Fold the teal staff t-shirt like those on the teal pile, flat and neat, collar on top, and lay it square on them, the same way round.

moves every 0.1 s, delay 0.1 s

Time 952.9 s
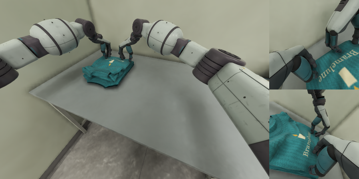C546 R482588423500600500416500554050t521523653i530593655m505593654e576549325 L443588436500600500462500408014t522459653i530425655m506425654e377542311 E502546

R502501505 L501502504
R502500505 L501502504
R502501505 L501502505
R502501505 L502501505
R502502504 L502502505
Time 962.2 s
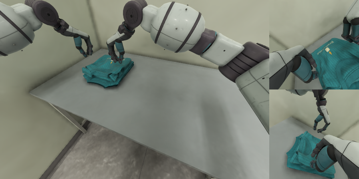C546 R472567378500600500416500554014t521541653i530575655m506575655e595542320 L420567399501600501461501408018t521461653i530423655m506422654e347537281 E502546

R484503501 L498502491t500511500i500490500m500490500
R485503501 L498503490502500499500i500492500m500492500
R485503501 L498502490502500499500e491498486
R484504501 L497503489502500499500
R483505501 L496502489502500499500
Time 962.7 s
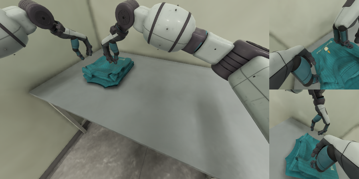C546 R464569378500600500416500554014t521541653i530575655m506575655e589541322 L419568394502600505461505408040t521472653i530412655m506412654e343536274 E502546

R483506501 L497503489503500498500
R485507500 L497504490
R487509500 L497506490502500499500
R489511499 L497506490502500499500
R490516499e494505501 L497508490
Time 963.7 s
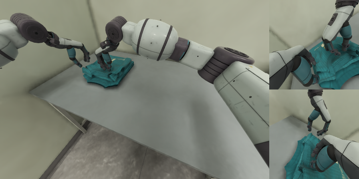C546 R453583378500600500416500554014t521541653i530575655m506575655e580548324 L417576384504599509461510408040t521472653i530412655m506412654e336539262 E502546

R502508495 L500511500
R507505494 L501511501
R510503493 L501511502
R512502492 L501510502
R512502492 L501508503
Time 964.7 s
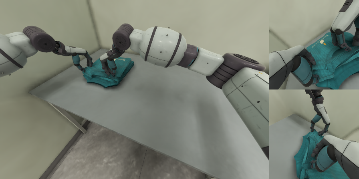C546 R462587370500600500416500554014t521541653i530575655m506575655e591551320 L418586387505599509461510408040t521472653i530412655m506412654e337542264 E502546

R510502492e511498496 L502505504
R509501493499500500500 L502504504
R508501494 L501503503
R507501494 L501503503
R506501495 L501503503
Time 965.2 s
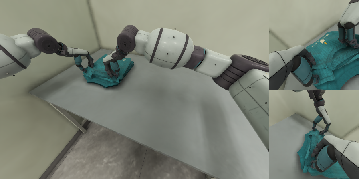C546 R466588367500600500416500554014t521541653i530575655m506575655e596551319 L418588388505599509461510408040t521472653i530412655m506412654e338543266 E502546

R506501496 L501503503
R506501495t501500500 L501503502
R505501495 L501502502
R504501496 L501502502
R504501497m500499499 L500502502
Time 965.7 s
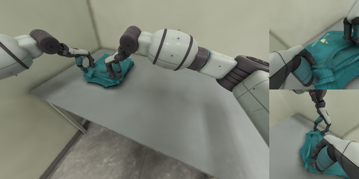C546 R469588364500600500416500554014t522541653i530575655m506576655e599552317 L419589390505599509461510408040t521472653i530412654m506412654e339544267 E502546

R504501497t500499500m500498499 L500502502t500500501
R504501497 L501502502
hold
hold
Rt499498501
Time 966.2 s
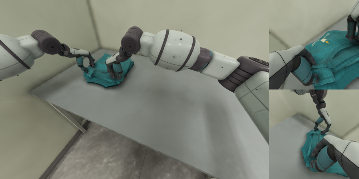C546 R470588363500600500416500554013t521542653i530575655m506575654e601552316 L419590390505599510461511408040t521472654i530412654m506412654e339544268 E502546

hold
Rt499497501
Lt501500499
hold
hold
Rt500497500
hold
Lt499500500
hold
hold
Rt501498501
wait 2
Rm500500501
hold
Li501499501
hold
Rm500501500
Li500499500
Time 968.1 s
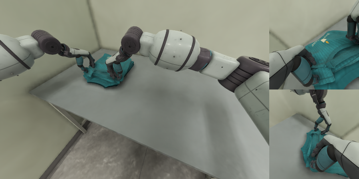C546 R470588363500600500416500554014t522541653i530575655m506575655e601552317 L419590390505599510461511408040t521473653i531412655m506412654e339544268 E502546

hold
Rt500499500
Rt500501499m501500499
Li499499499
hold
Rm500499500 Li499499500
Lt500501500i499498500
Rm499499500 Lt501500500
Ri500500499m499499500 Lt500502500i500497500m500498500
Lt500505500i501495500m500495500
Lt500506500i501495500m500493500
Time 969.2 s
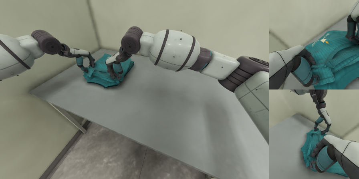C546 R470588363500600500416500554015t522540653i530575654m506576654e601552317 L419590390505599510461511408043t521474653i529410654m506411654e339544268 E502546

Ri499500500m500499500 Li500496500
Li500497500
Li500497501
R499500501i500499500 L499501499
R498500501
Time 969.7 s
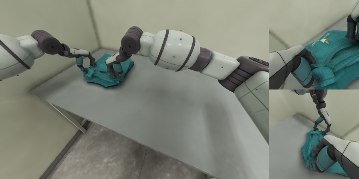C546 R470588363500600500416500554015t522540653i529576654m506575655e600552317 L419590390505599510461511408054t521479653i530404655m506405654e339544267 E502546

R498501501 L499501499500499500500i499499500
R497501501 Li499500500
R497501501 L500501499
R496500501 L499501498
R495501501 L499501497
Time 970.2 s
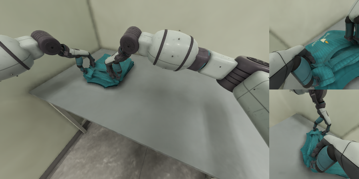C546 R468588364500600500416500554014t522540653i529575654m506575654e599552317 L419590389504599510462511408055t521479653i529404655m506404654e339544267 E502546

R494501501 L499501498500500501500i500501500
R494501502m501500500 L499501498499500501500
R494500502 L499500499497500502500
R493501502 L498498499494500503500
R493501501m500501500 L499497500491500503500
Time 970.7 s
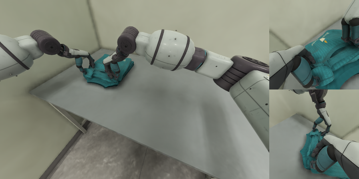C546 R465588364500600500416500554014t522540653i529575654m506574654e596552319 L418590388502600506462506408055t521479653i529404655m506404654e339543268 E502546

R493501500 L499497500490500504500e509492517
R493500499 L498496499490500504500i501501499
R494500497 L496496497491500504500
R494501496 L495497495492500503500
R494501495e499498501 L494498494493500503500
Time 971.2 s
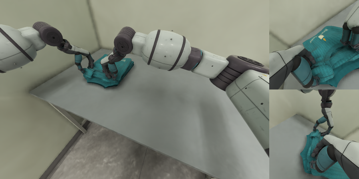C546 R462589364500600500416500554014t522540653i529575654m506575654e593553319 L416588386496599490462489408054t521479653i530405654m506404654e343541274 E502546

R495501494 L493498493494500503500
R496500494m499500500 L494498493495500502500
R497500495 L495499493497500502500i500500501
R497500496 L495500493498500501500
R497501496 L496501493
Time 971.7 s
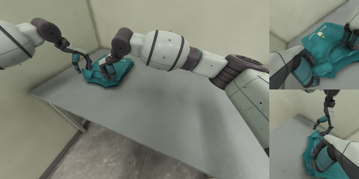C546 R460589361500600500416500554014t522540653i529575654m505575654e592552320 L413587383492598483462481409054t521479653i530405655m506404654e343540274 E502546

R497501497 L496501494499500500500i499500500
R498501497 L497501495
R499500498 L497500496
R499500498m501500500 L498500497i500501500
R499500498 L498500498
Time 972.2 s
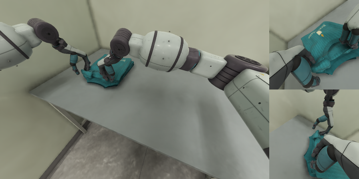C546 R459589360500600500416500554014t522540653i529575654m506575654e592552320 L412587380492598482462480409055t521479653i530404655m506404654e341540272 E502546

R499500498 L499501498499500501500
L499500498
L500500499
Li500501499
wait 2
Li500501500
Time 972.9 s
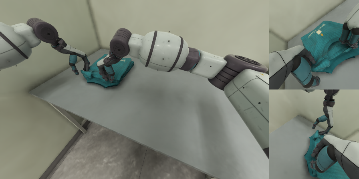C546 R459589359500600500416500554014t522540653i529575654m506575654e592552320 L411587379492598481463479410054t521479653i530405654m506404654e341540272 E502546

R500499500
R500496500
R500493500501501500500
R500491500
R500491500500500500500
R501490500
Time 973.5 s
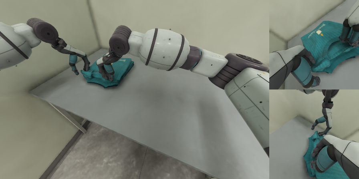C546 R459586359500600500416500554014t522540653i529575654m506575654e592550320 L411587379492598481463479410054t521479653i530405654m506404654e341540272 E502546

R501489500 Li500501501
R502488501
R502489501
R503489501e502491500
R504489502e503491500 Li501500500
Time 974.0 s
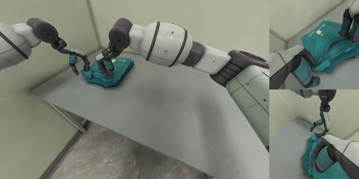C546 R460580359500600500416500554014t522540653i529575654m506575654e592547320 L411587379492598481463479410054t521479653i530405655m506404654e341540272 E502546

R505491503
R509495504501501501500
R518496510501501502500 Li500500499
R529497516501501502500 Li499500499
R540498523501501503500e530504486
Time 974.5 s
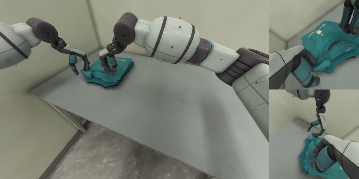C546 R466577362498600501417498555014t522540653i529575654m506575654e596546319 L411587379492598481463479410054t521479653i531405655m506404654e341539272 E502546

R547498529501502503500e534504483
R549498533501502503500e532504483
R547500533501501503500e528505484
R541503531501501503500
R536506530501502503500
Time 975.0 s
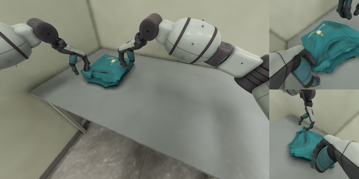C546 R489576378493600503418493557014t522540653i529575654m506575654e612549311 L411587379492598481463479410054t521479653i530405654m506404654e341540272 E502546

R532510529501502503500
R529515528501502503500
R526518526501502503500
R524519524502502502500e508510493 Li500500501
R521519522502501502500e506509494
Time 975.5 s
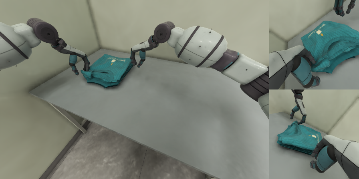C546 R505584393488599505421487560014t522540653i529575654m506575654e619556305 L411587379492598481463479410054t521479653i530405655m506404654e341540272 E502546

R518518520501501502500e503509496
R516516519501501502500 Li500501500
R514516517501501502500
R513514516
R511513513501501501500
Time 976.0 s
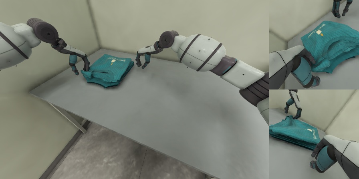C546 R513592403484599507422483560014t522540653i529575654m506575654e620561304 L411587379492598481463479410054t521479653i530405655m506404654e341540272 E502546

R506507507
hold
Li501500499
R499500500
hold
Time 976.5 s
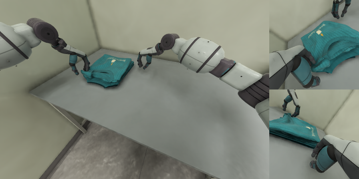C546 R514594405484598508422482561014t522540653i529575654m506575654e620562303 L411587379492598481463479410054t521479653i530405654m506404654e341540272 E502546

Rt499499500i501501500 Lm500501500
R499496497499500499500 L500496500500500499500t500496500i499504500m500504500
R497490494499499499500t500506499i500497499m500498499 L500491499501500499500i499507500m500505500
R495486491499499498500t500501500i500499500m499499500 L499487499502500499500t500496500i500504500m500505500
R494486490499499498500t500503500i500499500 L500487499t500497500i500504500m500505500
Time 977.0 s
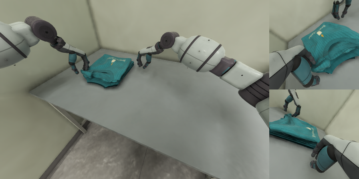C546 R513591403485599506422484560011t522543652i530574654m506574654e620560304 L411584379493598482462481409046t522476653i530410654m506409654e341539271 E502546

R493487489499499498500t500497501i500502501m500501501 L500487500501500499500t500497500i500503500m500504500
R492488489499498499500t500501500i499500500m500499500e500490502 L501488501501500499500t500497500i500503500m500503500
R491489488499498498500t500499500i500500501m500501500 L500489501502500499500t500497500
R490488487i500499500m500499500 L501489501m500501500
R489490486499498498500m500500501 L501490501502500499500t500501500i500499500
